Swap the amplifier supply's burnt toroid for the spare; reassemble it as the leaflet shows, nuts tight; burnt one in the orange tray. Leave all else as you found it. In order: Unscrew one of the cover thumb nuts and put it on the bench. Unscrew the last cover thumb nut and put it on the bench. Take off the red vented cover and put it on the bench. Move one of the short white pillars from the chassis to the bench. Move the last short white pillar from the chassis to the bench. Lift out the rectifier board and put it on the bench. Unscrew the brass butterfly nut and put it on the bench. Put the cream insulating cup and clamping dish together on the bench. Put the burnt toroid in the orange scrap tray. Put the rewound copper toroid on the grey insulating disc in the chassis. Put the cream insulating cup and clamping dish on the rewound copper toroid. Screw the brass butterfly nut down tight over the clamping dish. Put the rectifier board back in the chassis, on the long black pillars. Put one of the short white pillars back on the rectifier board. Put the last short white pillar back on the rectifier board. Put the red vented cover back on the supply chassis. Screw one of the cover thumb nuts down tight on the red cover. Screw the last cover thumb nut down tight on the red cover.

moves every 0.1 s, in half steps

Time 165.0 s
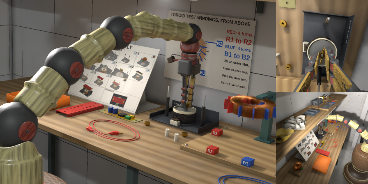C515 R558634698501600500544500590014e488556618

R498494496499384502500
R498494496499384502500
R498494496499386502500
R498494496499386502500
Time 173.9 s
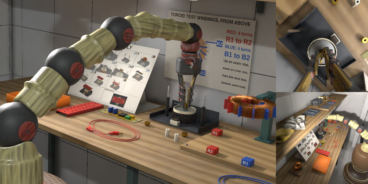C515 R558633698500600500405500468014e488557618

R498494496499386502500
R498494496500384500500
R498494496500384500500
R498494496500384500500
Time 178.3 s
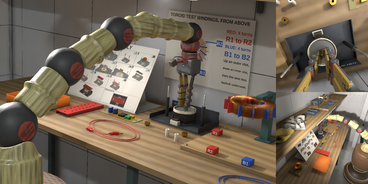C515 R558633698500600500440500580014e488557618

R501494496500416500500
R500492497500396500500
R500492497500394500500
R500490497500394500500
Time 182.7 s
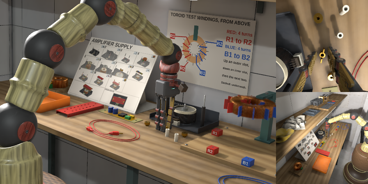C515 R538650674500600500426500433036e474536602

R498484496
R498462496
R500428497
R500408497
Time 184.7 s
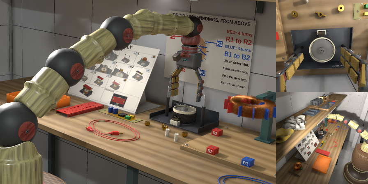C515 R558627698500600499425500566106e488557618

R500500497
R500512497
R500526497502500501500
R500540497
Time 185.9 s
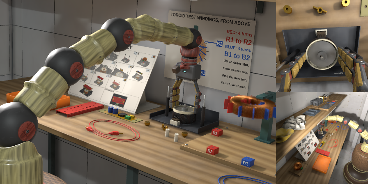C515 R558638698500600500425500566090e489558618

hold
R498498496500500500493
R500498497500500500504
hold
R500496497
R500482497
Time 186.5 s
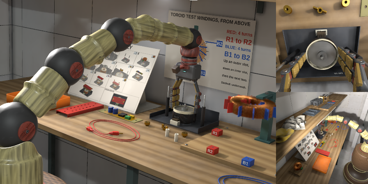C515 R558638698500600500425500566090e489558618

R498466496
R498442496
R498428496
R496424492
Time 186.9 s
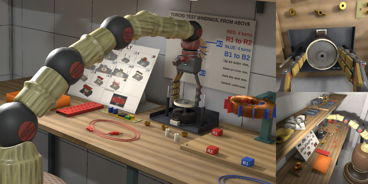C515 R558629698500600501425500566090e488556618

R494434482
R483464458
R471494433
R460518412
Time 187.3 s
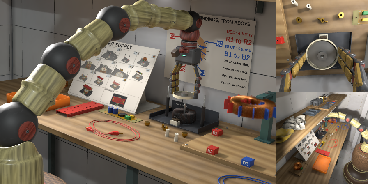C515 R555622690500600501425500566090e484546611

R457526404
R456532401
R458532402
R458532402
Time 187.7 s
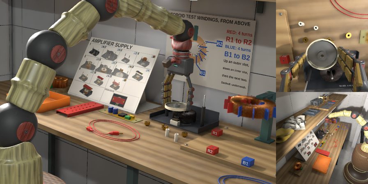C515 R547629671501600501425500566090e475531597

R457532404
R455532403
R456532401
R456532401
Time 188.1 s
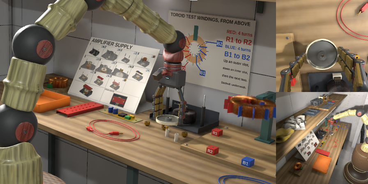C515 R538636651501600501425500566090e467523586

R458530402
R457530407
R462530413
R470534438
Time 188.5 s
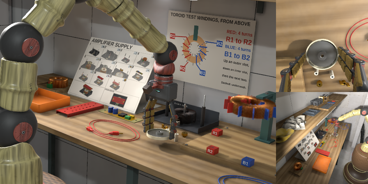C515 R531643634501600501425500566090e460518576

R485538465499500502516
R493536487
R498526496
R498510499
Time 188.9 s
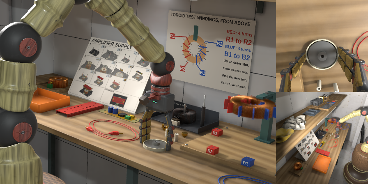C515 R528651628500600501425500566091e461520575

hold
hold
hold
hold
hold
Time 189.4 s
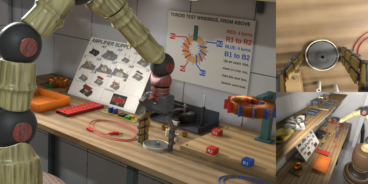C515 R528652628500600501425500566106e461520575

hold
hold
Re502512504
R500496500
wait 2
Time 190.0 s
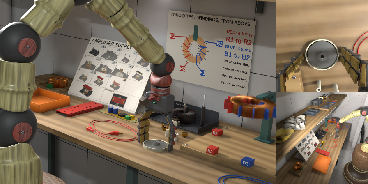C515 R528652628500600501425500566106e461520575

R498498499
R498496499
R498482499
R498464499500500500508
R500448503
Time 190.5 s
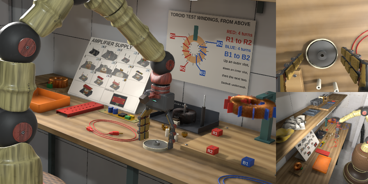C515 R528649628500600500425500566106e460519574

R504444514
R513454541
R524466573
R532474597
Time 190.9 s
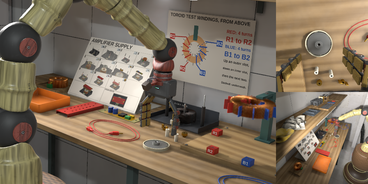C515 R530639636500600500425500566114e460519577

R535472610
R537468614
R537466614
R537468614
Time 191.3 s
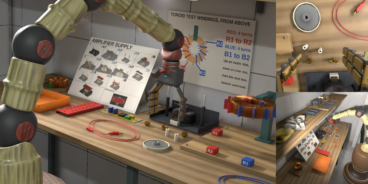C515 R538634659500600500425500566114e468526590

R540470614
R545474613
R552478608
R556482596
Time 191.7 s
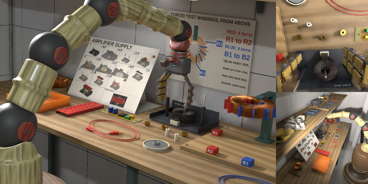C515 R546629680499600500425500566114e478539606

R560486582
R552492560
R538496538
R521496519
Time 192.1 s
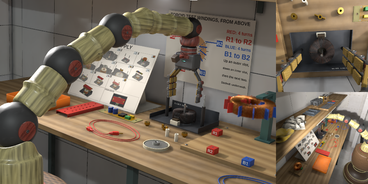C515 R557628697499600500425500566114e488555617

hold
hold
hold
hold
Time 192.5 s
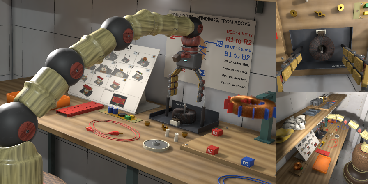C515 R558627698500600500425500566114e488557618

hold
R501498496
hold
hold
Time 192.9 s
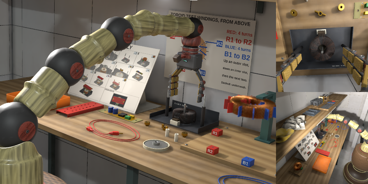C515 R559628698500600500425500566114e488557618

R500496497
hold
hold
R498510496
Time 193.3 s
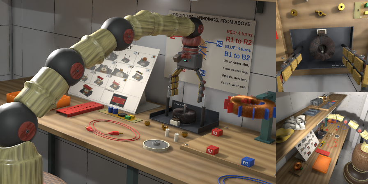C515 R559628698500600500425500566114e489557618

R498526496
R498550496
R498562499
R498568496
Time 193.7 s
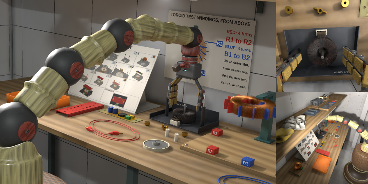C515 R559639698500600500425500566114e489559618

R500558497500500500470
R500540497
R500524497
R497506497501500498500
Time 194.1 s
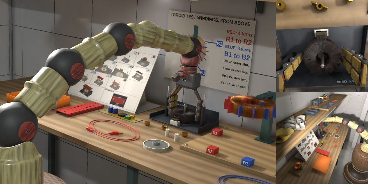C515 R559647698500600500425500566106e490561619

R498500496
hold
hold
hold
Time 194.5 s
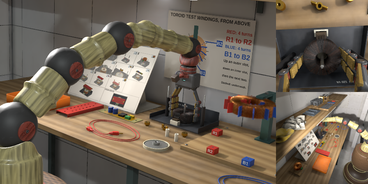C515 R559647698500600500425500566095e489561619

R500498497
hold
hold
R501496498
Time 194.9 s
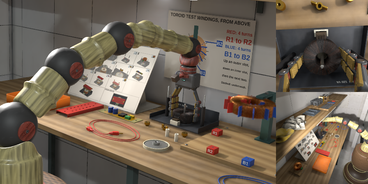C515 R559647698500600500425500566095e489561619

R504494501
R506492505
R508492506
hold
